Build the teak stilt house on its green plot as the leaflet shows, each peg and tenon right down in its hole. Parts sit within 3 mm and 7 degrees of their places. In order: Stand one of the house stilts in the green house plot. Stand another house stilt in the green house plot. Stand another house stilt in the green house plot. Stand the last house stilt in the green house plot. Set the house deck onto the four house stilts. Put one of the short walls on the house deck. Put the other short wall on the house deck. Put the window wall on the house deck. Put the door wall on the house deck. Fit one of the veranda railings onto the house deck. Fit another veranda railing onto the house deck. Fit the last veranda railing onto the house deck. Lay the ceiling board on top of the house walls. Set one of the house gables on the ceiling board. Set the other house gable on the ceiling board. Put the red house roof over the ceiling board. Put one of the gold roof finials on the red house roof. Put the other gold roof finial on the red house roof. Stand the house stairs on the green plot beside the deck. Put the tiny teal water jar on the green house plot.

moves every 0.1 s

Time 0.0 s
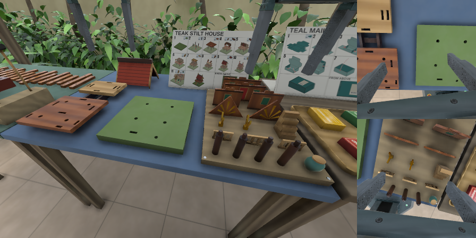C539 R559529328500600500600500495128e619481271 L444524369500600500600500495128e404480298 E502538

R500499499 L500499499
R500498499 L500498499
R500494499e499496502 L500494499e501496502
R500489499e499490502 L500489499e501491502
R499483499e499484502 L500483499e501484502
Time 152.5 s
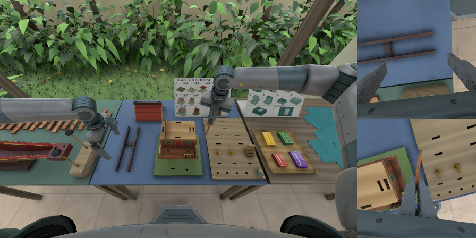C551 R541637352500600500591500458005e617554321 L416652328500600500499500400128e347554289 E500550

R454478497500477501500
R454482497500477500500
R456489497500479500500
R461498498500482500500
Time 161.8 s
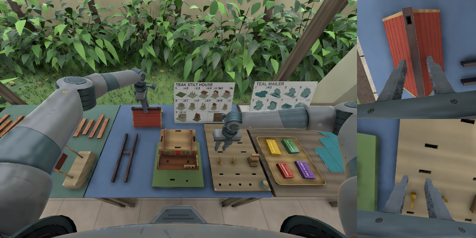C551 R560680336500600500600500500035e631577306 L442670409500600500499500400042e413574334 E500550

hold
L500499498500500500460
L500499498500500500460
L499499498500500500467
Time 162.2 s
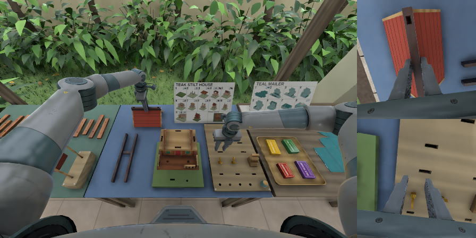C551 R560680336500600500600500500035e631577306 L442671410500600500499500400015e413574334 E500550

L499499498
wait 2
L499488498
L499478498
L500469499
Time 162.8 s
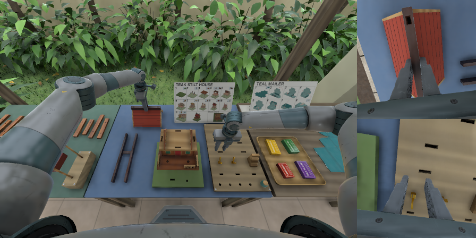C551 R560680336500600500600500500035e631577306 L442668409500600500499500400016e412572334 E500550

L500470499e498483502
L500479498
hold
hold
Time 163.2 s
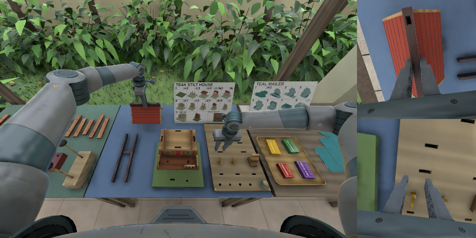C551 R560680336500600500600500500035e631577306 L442661409500600500499500400016e409567334 E500550

hold
B499500500
B490500500
L499497498 B476500500
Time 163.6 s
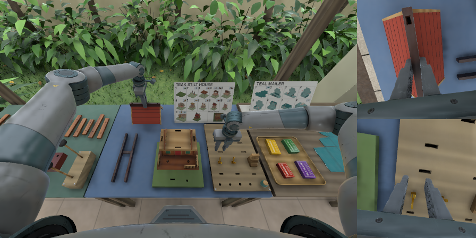C551 R560680336500600500600500500035e631576305 L442661409500600500499500400016e409567333 E500550

B464500500
B463500500
B472500500
hold
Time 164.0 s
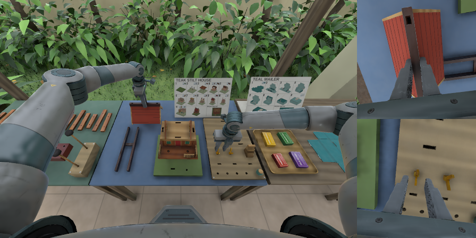C551 R560679336500600501600500500035e631577306 L442659409500600501499501400016e409567334 E500550

hold
hold
hold
hold
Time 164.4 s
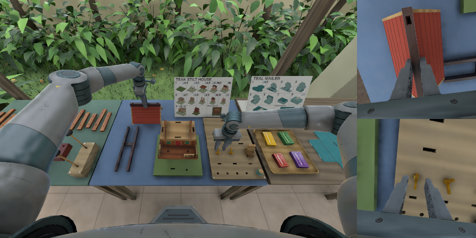C551 R560681336500600499600500500035e631576305 L442662409500600499499499400016e410567333 E500550

hold
L500495495
hold
hold
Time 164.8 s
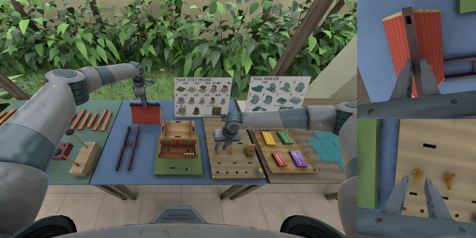C551 R560680337500600500600500500035e631577307 L442660410500600500499500400016e409567335 E500550

hold
hold
hold
L500484497
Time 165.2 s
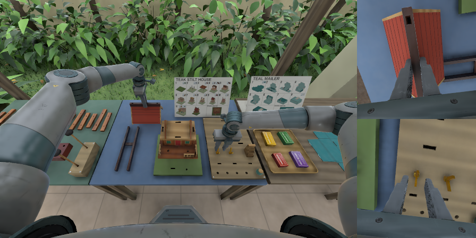C551 R560680336500600500600500500035e631576306 L442661409500600500499500400016e409567334 E500550

L501469497
L503451497
L505440495
L509434492e494463500
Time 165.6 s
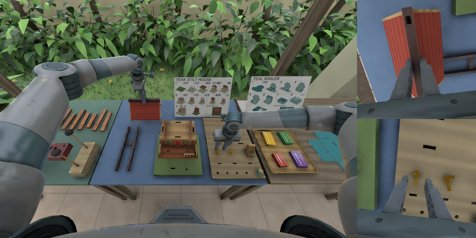C551 R560680336500600500600500500035e631577306 L443651409500600500499500400016e406560334 E500550

L514433489e498460500
L520436485
L526440481
L533445476
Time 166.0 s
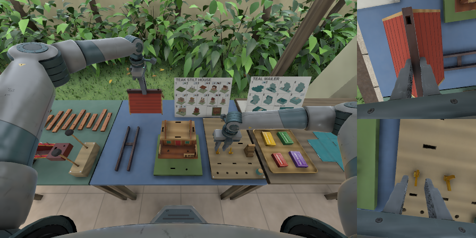C551 R560681336500600500600500500035e631577306 L448629406500600500499500400016e404546333 E500550

L538450472
L542457467e509473499
L544462463e510474499
L544466459e511475499
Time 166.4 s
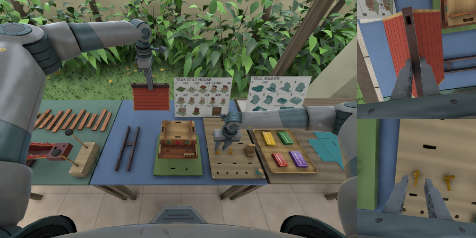C551 R560680336500600500600500500035e631577306 L463611395500600501499501400016e405536332 E500550

L543467456
L542469454
L540470452
L539473450e513480499
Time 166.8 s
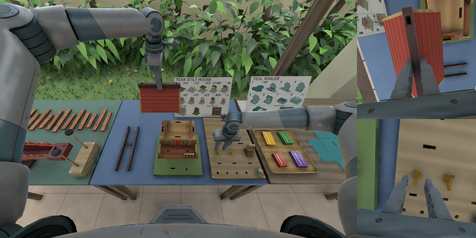C551 R560680336500600500600500500035e631577306 L478601380499600501499501400016e407528331 E500550

L539478448e515481499
L538489448e515486500
L536503449e517494503
L531521455e517505506
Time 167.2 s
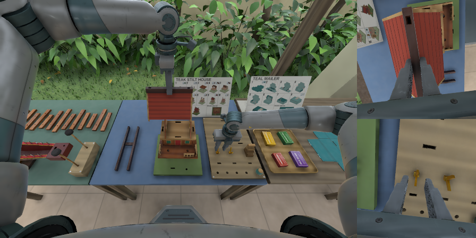C551 R560680336500600500600500500035e631577307 L491596363500600501499501400016e412522331 E500550

L525537462e516517509
L517550473e513526510
L510553482e510530510
L505547490e507527508
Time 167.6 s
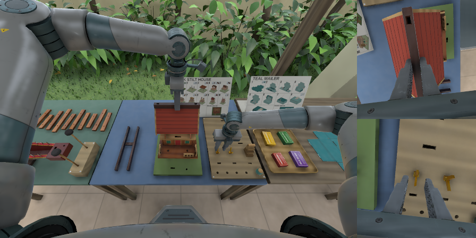C551 R560680336500600500600500500035e631577307 L498611353499600500499500400016e416528334 E500550

L502535494
L500520497
hold
hold
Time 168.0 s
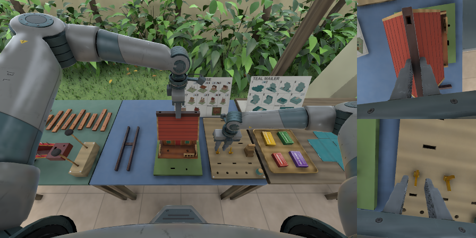C551 R560680336500600500600500500035e631577306 L499621352500600500499500400016e417534335 E500550

hold
L499502499
L499506500500501500500
L499509500
L499510500
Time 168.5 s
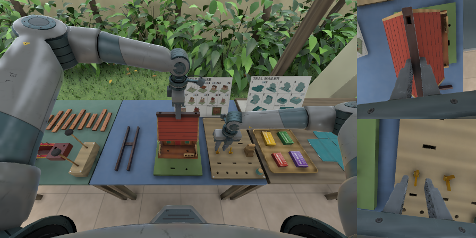C551 R560680336500600500600500500035e631577306 L499622352500600500498500400016e418535336 E500550

L499510499
L499510499
L499510498
L498510499
